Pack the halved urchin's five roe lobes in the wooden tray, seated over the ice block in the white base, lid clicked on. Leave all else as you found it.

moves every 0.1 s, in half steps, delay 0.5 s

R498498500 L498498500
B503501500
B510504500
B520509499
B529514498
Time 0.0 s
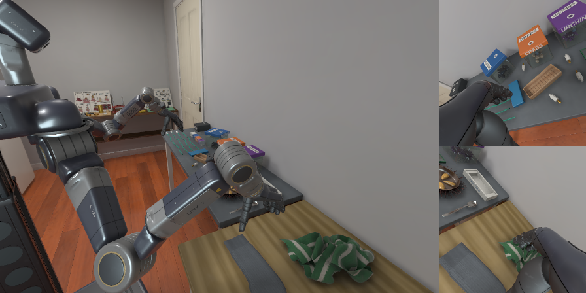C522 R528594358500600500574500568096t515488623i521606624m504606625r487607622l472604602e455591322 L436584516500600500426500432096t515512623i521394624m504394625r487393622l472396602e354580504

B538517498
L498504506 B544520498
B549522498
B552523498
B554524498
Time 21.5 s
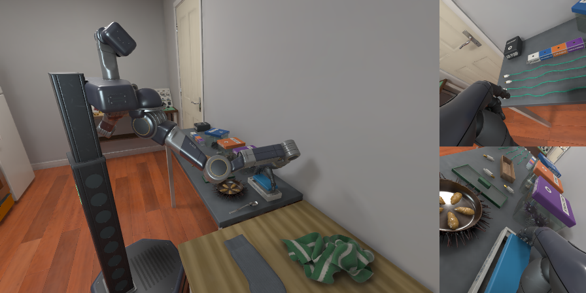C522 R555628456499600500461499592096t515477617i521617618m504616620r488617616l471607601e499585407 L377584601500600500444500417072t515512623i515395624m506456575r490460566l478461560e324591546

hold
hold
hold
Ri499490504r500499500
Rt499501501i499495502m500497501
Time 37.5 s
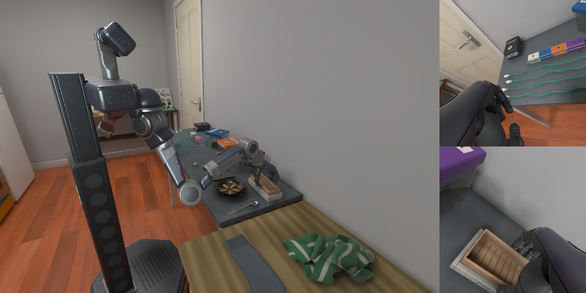C522 R556627457500600498591501541057t516510624i521582625m504582625r487581622l472579609e474610408 L376584602500600500444500417008t517470606i518436608m507456574r490460566l479461560e324591546

R500432500t499499500i500502500
R500418500l500502500
R498414498
R498416498e547458493
R500424498e543458493
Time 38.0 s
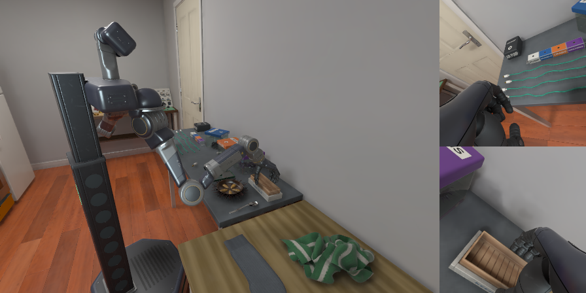C522 R556622457500600499591501541068t516505624i521588625m504588625r487588622l472589609e477608407 L376584602500600500444500417008t517470606i518436608m507456574r490460566l479461560e324591546

R500444498
R498466498
R498484498
hold
hold
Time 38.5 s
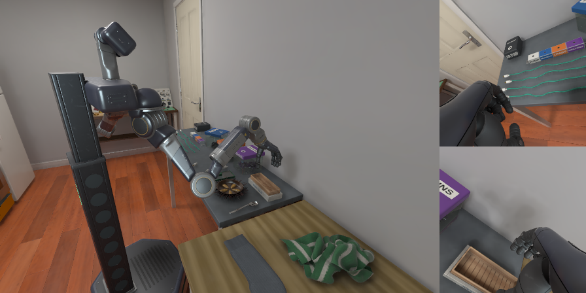C522 R556600457500600499591501541068t515505624i521588626m504588625r487589622l473589609e489598406 L376584602500600500444500417008t517470606i518436608m506456574r490460566l479461560e324591546

hold
hold
hold
B500500494
B501500485
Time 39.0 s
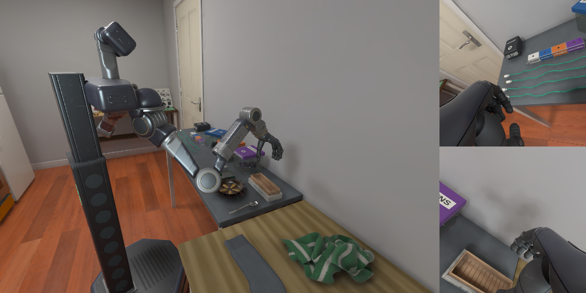C522 R556595457500600499591501541068t515505624i521588626m504588625r487589622l473589609e491595406 L376584602500600500444500417008t517470606i518436608m507456574r490460566l479461560e324591546

B502500474
B502500464
B503500454
B503501445
B504501438
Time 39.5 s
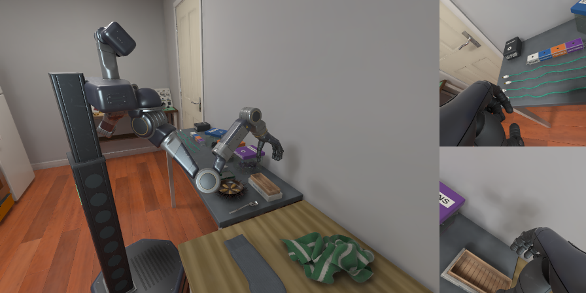C522 R556595453500600498592501539068t515505624i521588626m504588625r487589622l473589609e490595404 L380584602500600500442500418008t517470606i518436608m507456574r490460566l479461560e326591547

B504500433
B504500428
B504500425
B505500423
B505500423
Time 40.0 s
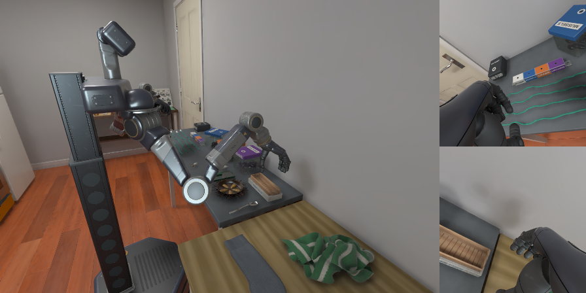C522 R555595423499600499598501521068t515505624i521588626m504588625r487589622l473589609e481595387 L409584602500600500428500431008t517470606i518436608m507456574r490460566l479461560e346591558

B505501425
B504501428
B504500433
B504500439
B503500446
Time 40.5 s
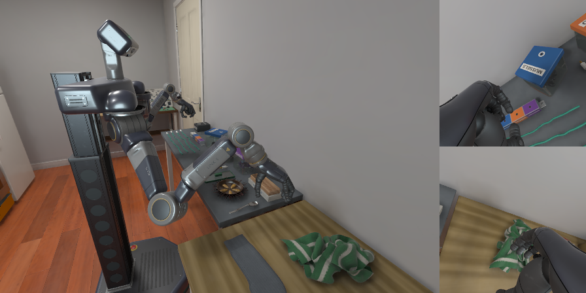C522 R541595377499600499600501492068t515505624i521588626m504588625r487589622l473589609e460595364 L454584591500600500411500454008t517470606i518436608m507456574r490460566l479461560e381591567

B503500454
B502500463
B501501473
B501501484
R498498502
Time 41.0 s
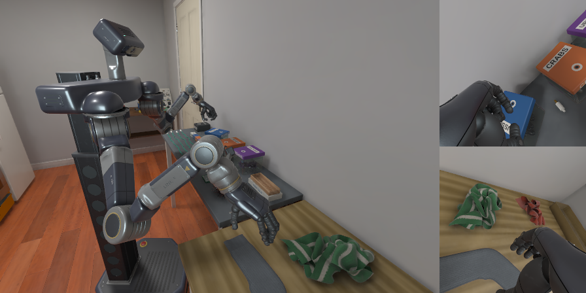C522 R519595343499600499595501468068t515505624i521588626m504588625r487589622l473589609e438595351 L488584571500600500402500478008t517470606i518436608m507456574r490460566l479461560e411590567

hold
hold
hold
Rm500499500l500501500 L498500498
Rt500509500i500492500m500491500r501492499l500493500 L501504484500502500500
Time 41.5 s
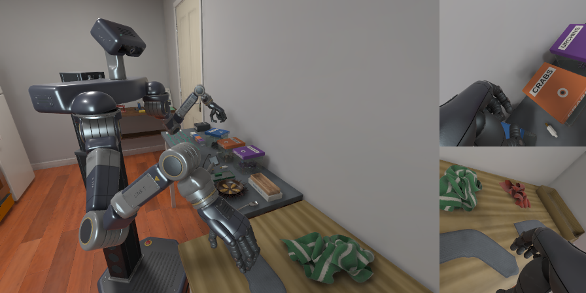C522 R510595332499600499591501459068t515505624i521588626m504588625r487589622l473589609e429595347 L499584563500600500401500487008t517470606i518436608m507456574r490460566l479461560e422590565

Rt500512500i500489500m500488500r501489499l500490500 L505512466502506500500
Rt500511500i500489500m500488500r500488500l499490500 L510524441502510500500
Rt500510500i500488500m500488500r500488500l499490500 L514532417502514500500
Rt500510500i500495500m500495500r500494500l500496500 L517534405504516498500e518524477
Rt500504500i500494500m500495500r500495500l500496500 L519536403504516498500e520522477
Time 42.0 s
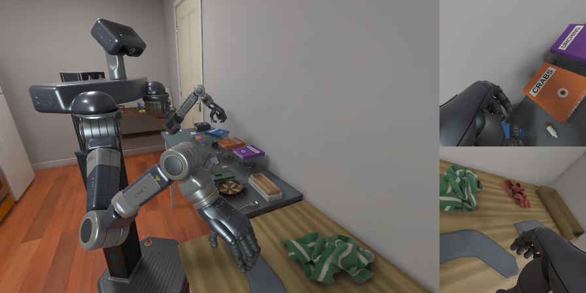C522 R510595333499600499591501459064t515507625i521586626m504586625r487587622l473587610e429595347 L499585561500600500401500487008t517470606i518436608m507456574r490460566l479461560e422591565

Rt500504500r500497500l500497500 L517538403504516498500e526522478
Rt500502499i500497499 L517538403504518498500e528522476
Rt501511498i500493499m500496499 L517538403502518498500e532518474
Rt500501500i500499500m499500500 L517538403502516498500e534514472
L517538403502516498500e536512475
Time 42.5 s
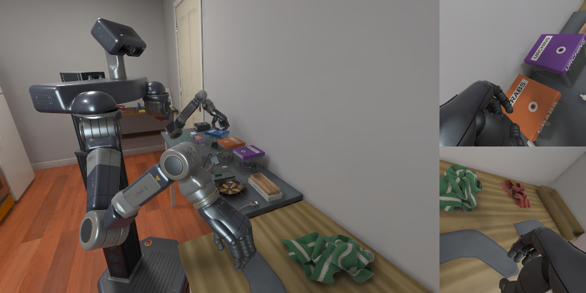C522 R510595332499600499591501459033t515523625i521571626m504571626r488571621l473574610e429595347 L504593539501600504400501500008t517470606i518436608m507456574r490460566l479461560e427597559

L517536403502516498500
L517538403504516498500
L519538403504518498500
L519538405502518498500
L517538405502516498500e546500471
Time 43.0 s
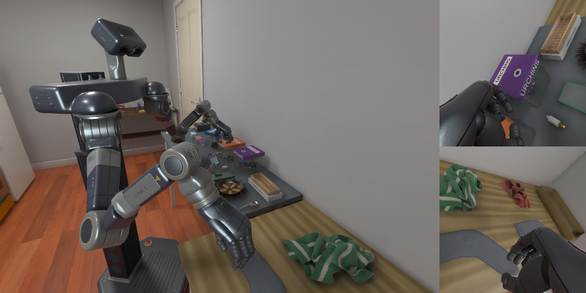C522 R510595332499600499591501459025t515527624i521567625m504568625r488569621l472571610e429595347 L509604512502600507401501517008t517470606i518436608m507456574r490460566l479461560e435602553

L517536403502516496500e548496470
Ri500501500 L517536405502516496500e549498464
L517536407502516498500e547498459
L517534413502514498500e545496459
L513526435500512496500e532496468
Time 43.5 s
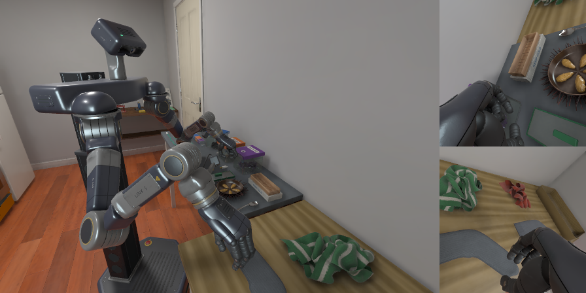C522 R510595332499600499591501459028t515526624i521568625m504569625r488569621l472571610e429595347 L514615485505599510405501533008t517470606i518436608m507456574r490460566l479461560e448604544

L507516460498508498500
L501506484
hold
hold
hold
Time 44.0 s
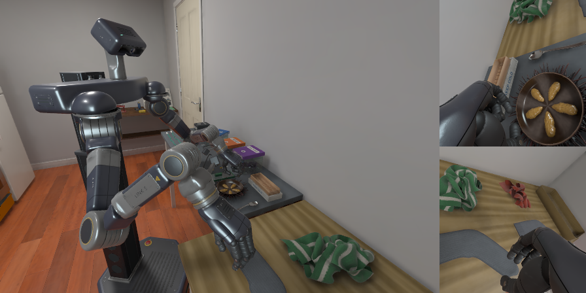C522 R510595332499600499591501459028t515526624i521568625m504569625r488569621l472571610e429595347 L519625460508599512411502546008t517470606i518436608m507456574r490460566l479461560e461603534

hold
hold
L500498504
hold
L500498504
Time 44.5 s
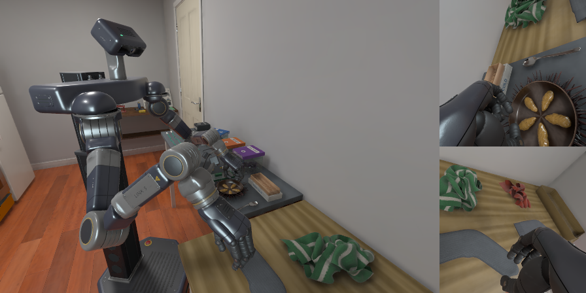C522 R510595332499600499591501459028t515526624i521568625m504569625r488569621l472571610e429595347 L519626458509599511412503547008t517470606i518436608m507456574r490460566l479461560e462603532

hold
hold
L498506502504506498500
L498516500506512496500
L498528500506516494500
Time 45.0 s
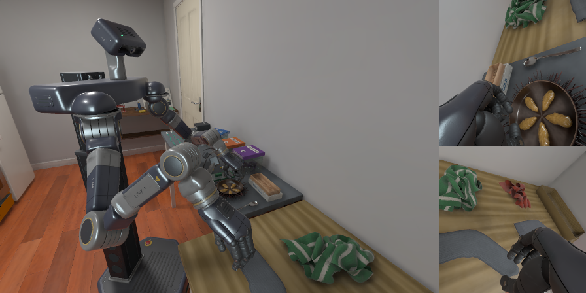C522 R510595332499600499591501459028t515526624i521568625m504569625r488569621l472571610e429595347 L520626458509599511412503547008t517470606i518436608m507456574r490460566l479461560e462603533

L498538500508518495500
L496538500506512496500
L498530502
L498522502
L498514502
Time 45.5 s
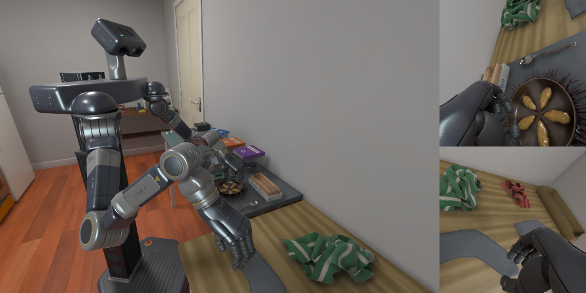C522 R510595332499600499591501459028t515526624i521568625m504569625r488569621l472571610e429595347 L520629458512598514416503554008t517470606i518436608m507456574r490460566l479461560e460603534

L498508502
Le504496502
hold
hold
L498504502t501497501i500503501
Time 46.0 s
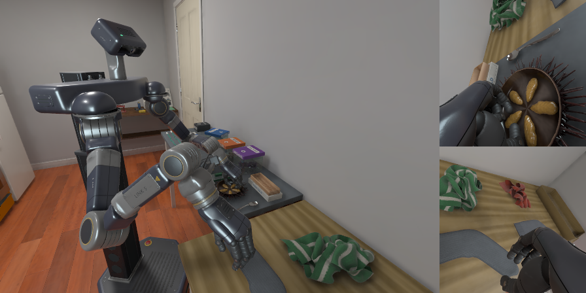C522 R510595332499600499591501459028t515526624i521568625m504569625r488569621l472571610e429595347 L520636458515598516419503558008t517469606i518436607m507456574r490460566l479461560e457605534

L498502502t500496501i500504501
Li500504501
L498502502t500497500i500504500
Li500504500
Li500504501
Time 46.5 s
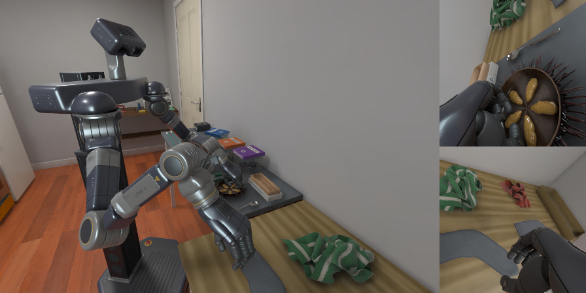C522 R510595332499600499591501459028t515526624i521568625m504569625r488569621l472571610e429595347 L520636458515598516419503558008t517469606i518437607m507456574r490460566l479461560e457604534

Lt500498500i500504501
Lt500497500i500504500
Li500505500
Lt500497500
Li501504500
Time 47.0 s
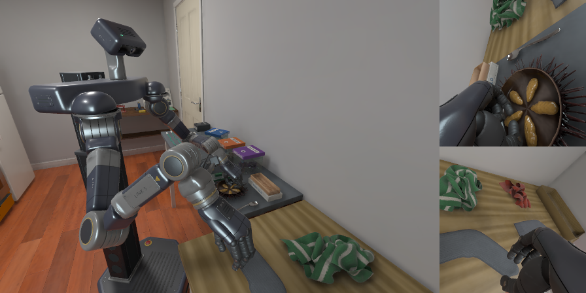C522 R510595332499600499591501459028t515526624i521568625m504569625r488569621l472571610e429595347 L520636458515598516419503558000t517465606i518443607m507456574r490460566l479461560e458604534

Lt501496500i501504500
Lt501496500i501504500
Lt501495500i500502500
Lt501498498i500502498m500500499r500500499l500500499
Lt501497498i500503498m500500497r500500497l500500498
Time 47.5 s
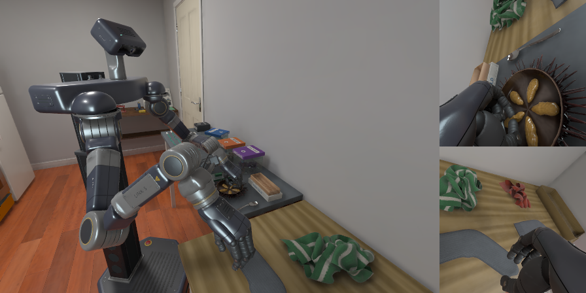C522 R510595332499600499591501459028t515526624i521568625m504569625r488569621l472571610e429595347 L520636458515598516419503558000t517463607i519447608m507456574r490460566l479461560e458604534

Ll500500497
Lm500500497r500500497
Lm500500497l500500498
L498500502r499499498l500499498
L498494502m500500498
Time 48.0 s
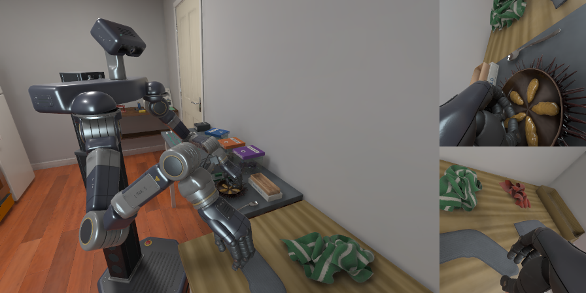C522 R510595332499600499591501459028t515526624i521568625m504569625r488569621l472571610e429595347 L520636458515598516419503558000t517461606i519448607m507456573r491460565l479461559e458604534

L498488502
L496484502r500500499
L498474502
L502466500
L522456496496508500500
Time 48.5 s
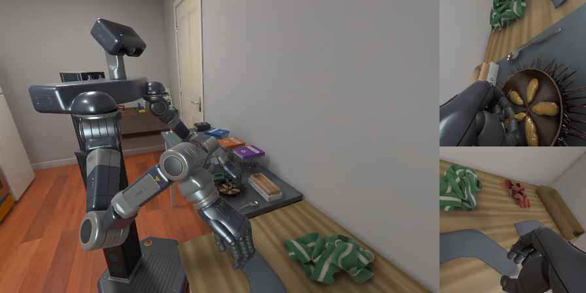C522 R510595332499600499591501459028t515526624i521568625m504569625r488569621l472571610e429595347 L520636458514598516419502558000t517461607i519448608m507456569r490459561l478460555e458604534

L545450489490520501500
L569460487486528501500
L588476482482536501500e546454505
L596488481482538503500
L596494481482538505500
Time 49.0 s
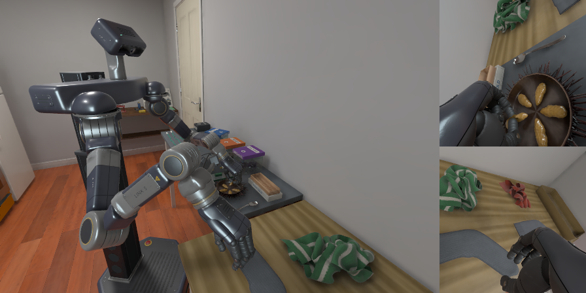C522 R510595332499600499591501459028t515526624i521568625m504569625r488569621l472571610e429595347 L522628458515598514420503560000t517461607i519448608m507456568r490459561l478460555e462601534

L592502483482536505500
L585506484482534505500
L563510489486526503500
L537514493492516501500
L514512497496508500500
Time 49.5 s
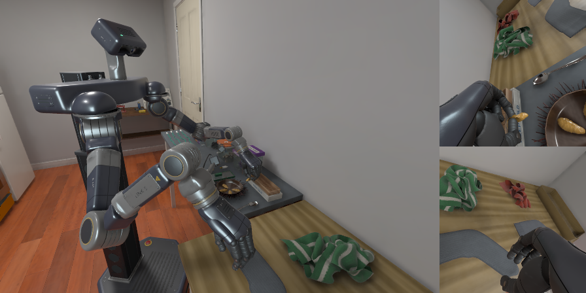C522 R510595332499600499591501459028t515526624i521568625m504569625r488569621l472571610e429595347 L545622451512599495444511582000t517461607i519448608m507456568r490459561l478460555e475589533

L502504500
hold
hold
L500512502
L500524500500498498500
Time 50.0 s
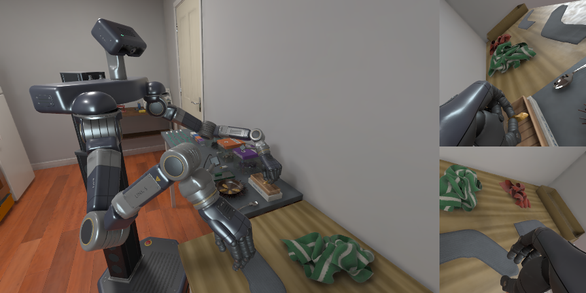C522 R510595332499600499591501459028t515526624i521568625m504569625r488569621l472571610e429595347 L560625447507598483461519590000t517461607i519448608m507456568r490459561l478460555e484583521

L498528498
L496526500500500500500
L498514502
hold
hold
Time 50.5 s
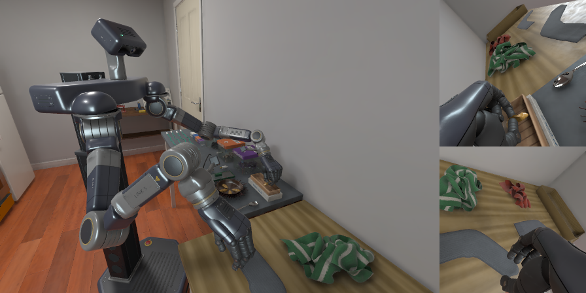C522 R510595332499600499591501459028t515526624i521568625m504569625r488569621l472571610e429595347 L561627447508598483461519590000t517461607i519448608m507456568r490459561l478460555e483585521

hold
hold
Lt500498499i500502499
L498494502t500502500i499496500m500500502r500500502l500500502
L494482502500502500500t500507500i499490500m499500505r500499503
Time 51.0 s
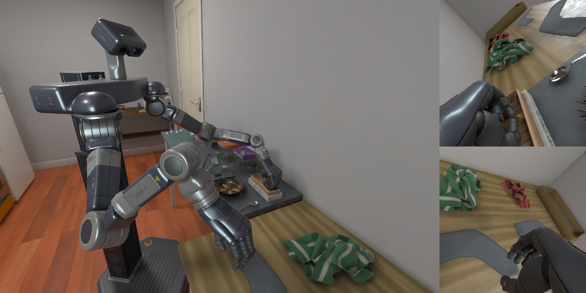C522 R510595332499600499591501459028t515526624i521568625m504569625r488569621l472571610e429595347 L561631447508598483461519590000t517461607i519448608m507456568r490459561l478460555e482586520

L486468501502506498500t501508501i499489500m499500505r500500504
L458458503506520494500t500507501m500501503r500500502l500500502e500488526
L425456504513534493500t500503500m500500502r500500502e493490540
L401472505515544489500m500500501r500501501e485502539
L391494504515550487500t500500499r500501501e478514532
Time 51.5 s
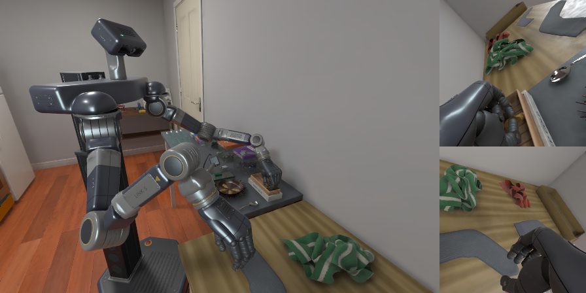C522 R510595332499600499591501459028t515526624i521568625m504569625r488569621l472571610e429595347 L560629447508598483461519590000t517464607i519444608m507456571r490459562l478460556e483586520

L391512504515552485500r500501501l501501501e474520528
L399522504513548485500e474522524
L424520502507536490500e479518516
L452514502504524494500
L476508502502512498500
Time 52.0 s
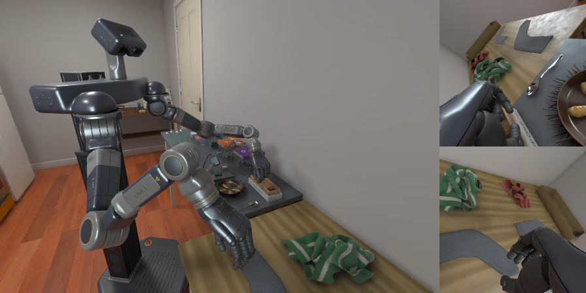C522 R510595332499600499591501459028t515526624i521568625m504569625r488569621l472571610e429595347 L540622448513599490494510599008t517470607i518436608m506456574r490460565l478460558e479586530

L490504501500504500500
hold
hold
L498512502502500506500
L498528502503500510500
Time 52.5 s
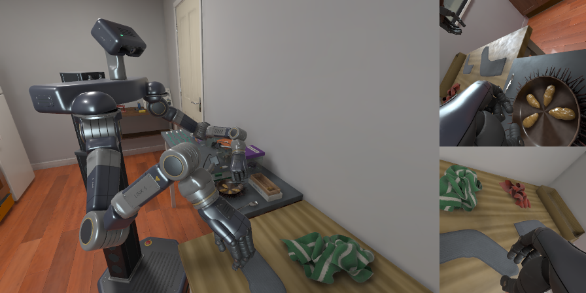C522 R510595332499600499591501459028t515526624i521568625m504569625r488569621l472571610e429595347 L523626449520598493524503597008t517470606i518436608m506456574r490460566l479461559e474590534

L498538502501500508500
L498542502502500506500
L498532502
L498518502
L498508502
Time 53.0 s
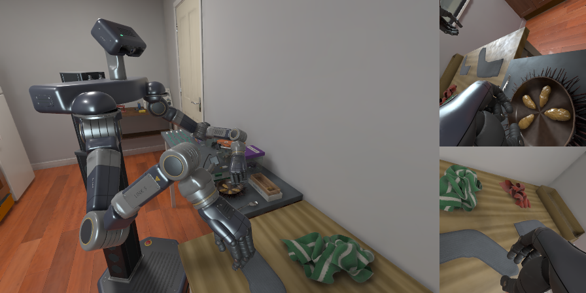C522 R510595332499600499591501459028t515526624i521568625m504569625r488569621l472571610e429595347 L523629449515599494524502597008t517470606i518436608m506456574r490460566l479461559e474591533

hold
hold
Lt500496500i500504500
Lt500495500
Li500504500
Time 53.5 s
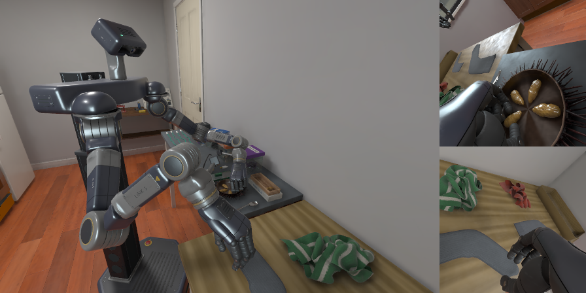C522 R510595332499600499591501459028t515526624i521568625m504569625r488569621l472571610e429595347 L523636449513599494524503597008t517470606i518436607m506456574r490460566l479461559e473593531

Li500504501
Li500504501
Lt500499501i500504501
Lt500498500i500504500
Lt500497500i500505500
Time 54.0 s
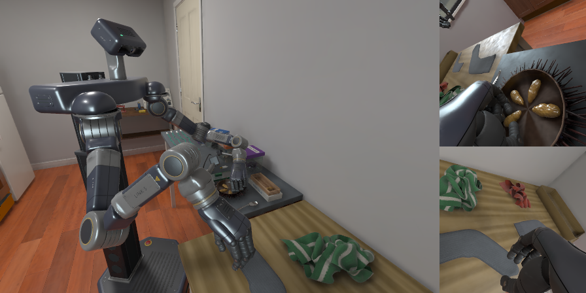C522 R510595332499600499591501459028t515526624i521568625m504569625r488569621l472571610e429595347 L523637449513599494524503597003t517466606i518440607m506457574r490460566l479461559e473593531

Lt500497500
Lt500497500i500504500
Lt500497500i500504500
Lt500496500i500504500
Lt501496500i501504500
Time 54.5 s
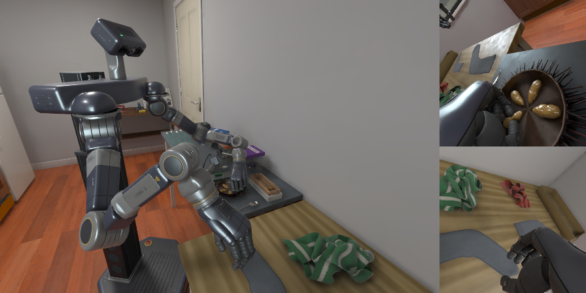C522 R510595332499600499591501459028t515526624i521568625m504569625r488569621l472571610e429595347 L523636449513599494524503597000t517464606i519445607m506457574r490460566l479461559e473593531

Lt500498500i500502500
Lt501497498i501503498m500500499r500500499
Lm500500497r500500497l500500498
hold
Li500503499m500500497r500500497l500500497
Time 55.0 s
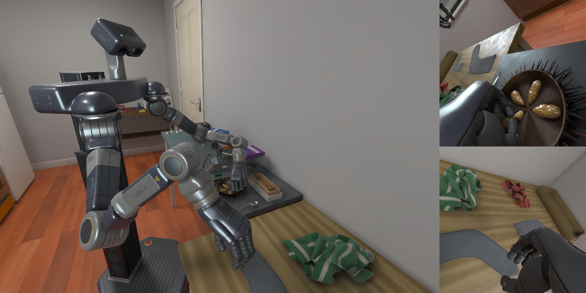C522 R510595332499600499591501459028t515526624i521568625m504569625r488569621l472571610e429595347 L523636449513599494524503597000t517462607i519447608m506457574r490460566l479461559e473593531

Lm500500497r500499498
Lr500499498l500499498
hold
Lm500500499r500499499
L500498502
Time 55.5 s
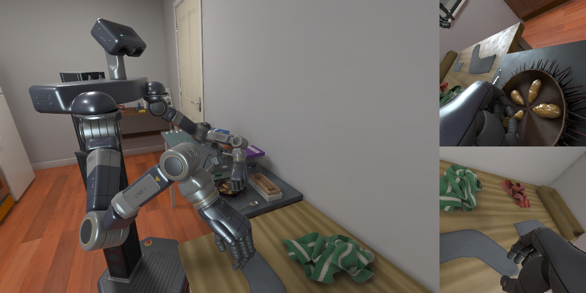C522 R510595332499600499591501459028t515526624i521568625m504569625r488569621l472571610e429595347 L523636449513599494524503597000t517462606i519447607m506456571r490460563l479461557e473593531

L500494502
L498488502
L498482502
L498472502
L502462502500496500500e514480505
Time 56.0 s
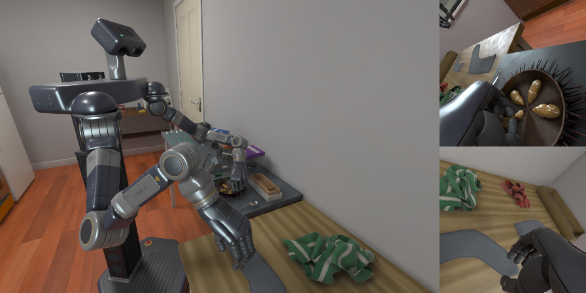C522 R510595332499600499591501459028t515526624i521568625m504569625r488569621l472571610e429595347 L523636449513599494524502597000t517462606i519448608m506456568r490459561l478460555e473593531

L528452502500484504500e524470500
L558448504502470506500e533462488
L584462504501456510500e536462477
L602478506501448510500e536462469
L608494508501444510500e537466461
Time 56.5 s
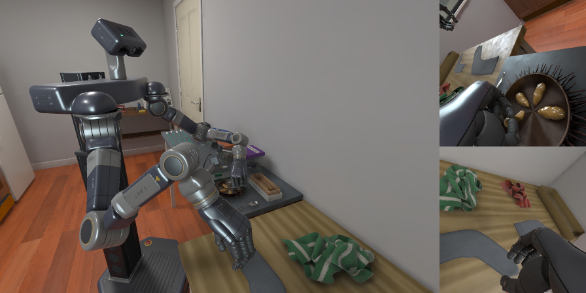C522 R510595332499600499591501459028t515526624i521568625m504569625r488569621l472571610e429595347 L523630449513599495523502597000t517462606i519448608m506456568r490459561l478460555e475590532

L602506508499446510500e534470454
L574522506499460508500
L544536505500476504500
L518538503500488500500
L502530502
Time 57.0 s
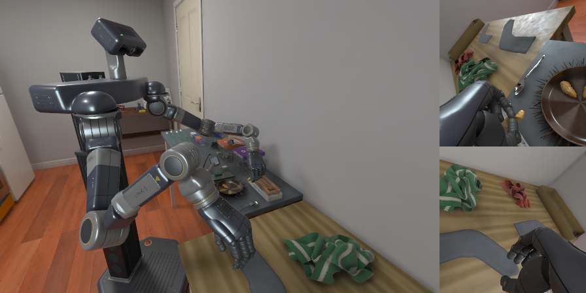C522 R510595332499600499591501459028t515526624i521568625m504569625r488569621l472571610e429595347 L547622450504600500481501598000t517461606i519448608m506456568r490459561l478460555e484580526

L498516502
hold
L498500502
hold
hold
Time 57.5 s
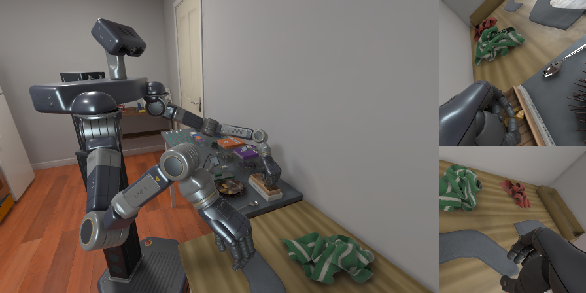C522 R510595332499600499591501459028t515526624i521568625m504569625r488569621l472571610e429595347 L558630450500600500460500592000t517461606i519448608m506456568r490459561l478460555e486579519

L498498502t500500499i500499499m500500501r500500501l501501501
L496494502t500505500i499493500m500501503r500501503l500500502
L494482502500502500500t500508501i498489500m500501504r500501505l500500502
L488468503498508500500t501508502i499490501r500501503l500500502
L464454505498526502500t500504500i499495500m500500502r500500502l500500502
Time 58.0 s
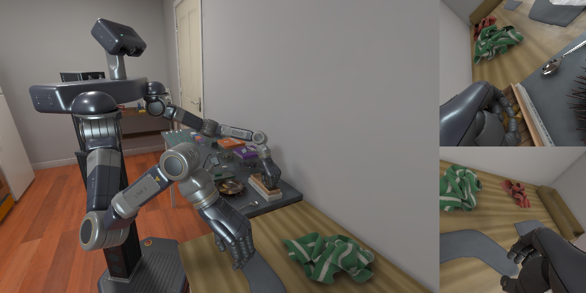C522 R510595332499600499591501459028t515526624i521568625m504569625r488569621l472571610e429595347 L558631450500600500460500592000t517461606i519448608m506456568r490459561l478460555e486580519

L439450509498546506500m500499502
L425458510498556506500l500500501
L419472510497560508500e501490510
L415488510499562508500l501501501
L417498510499562508500
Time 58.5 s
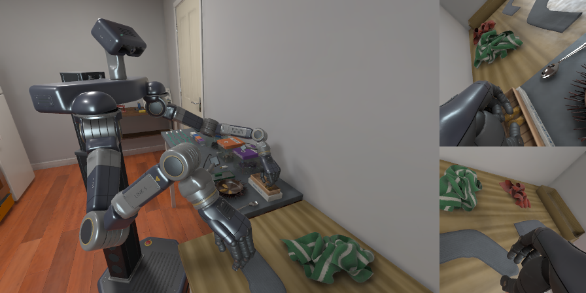C522 R510595332499600499591501459028t515526624i521568625m504569625r488569621l472571610e429595347 L554625451499600499469500595008t518470607i518437608m506457572r490460565l478460558e486579521

L417510510501562508500
L417522508501562508500
L417530508501562508500
L423532506503558508500e499506484
L441524506504542506500
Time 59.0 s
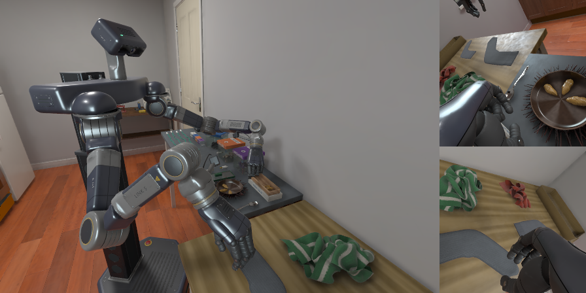C522 R510595332499600499591501459028t515526624i521568625m504569625r488569621l472571610e429595347 L533618454493600500525501597008t517470606i518436608m506457574r490460566l479461560e486578524

L462514505502526504500
L480508502502514502500
L494502502
L500500502500500500500
hold
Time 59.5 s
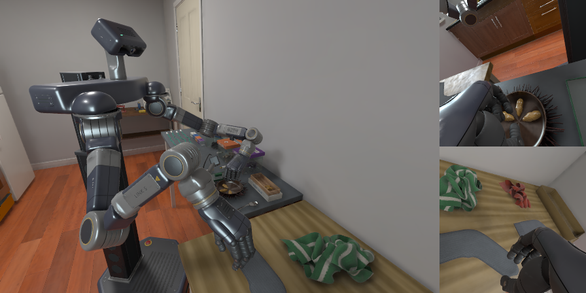C522 R510595332499600499591501459028t515526624i521568625m504569625r488569621l472571610e429595347 L513625456489599507570503571008t517470606i518436608m506457574r490460566l479461560e485581521

L498500502
L498512502500498500500
L500526502500496500500
L498538502
L498542502
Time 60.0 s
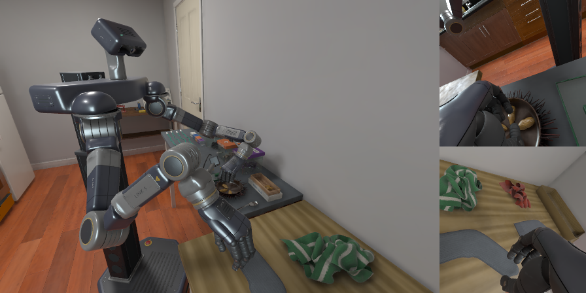C522 R510595332499600499591501459028t515526624i521568625m504569625r488569621l472571610e429595347 L511627456489599509575503566008t517470606i518436608m506457574r490460566l479461560e485581520

L500532502
L498520502
hold
hold
L498502502500498500500
